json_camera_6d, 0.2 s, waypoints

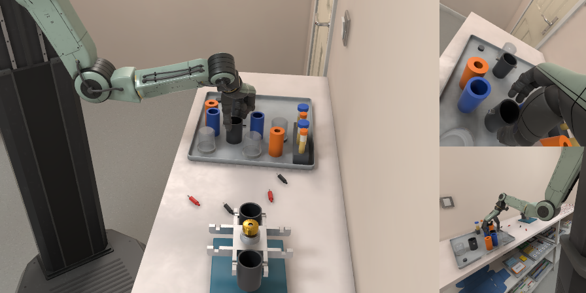R 47 -85 1485, 0 81 59, 48 -51 71, 62, tips 19 16 149, 31 97 150, 8 97 149, -13 48 80. Base. Camera 883, 0 -81 -58
{"arm": {"position": [0.047, -0.085, 1.485], "rotation": [-0.876, -0.285, 0.388, 0.482, -0.514, 0.710], "gripper": 0.062, "thumb": [0.019, 0.016, 0.149], "index": [0.031, 0.097, 0.150], "middle": [0.008, 0.097, 0.149], "ring": [-0.013, 0.048, 0.080]}, "base": [0.000, 0.000, 0.000]}

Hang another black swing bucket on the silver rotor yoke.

{"arm": {"position": [0.047, -0.085, 1.485], "rotation": [-0.876, -0.285, 0.389, 0.482, -0.514, 0.710], "gripper": 0.053, "thumb": [0.019, 0.022, 0.149], "index": [0.031, 0.092, 0.150], "middle": [0.008, 0.093, 0.149], "ring": [-0.013, 0.048, 0.080]}, "base": [0.000, 0.000, 0.000]}
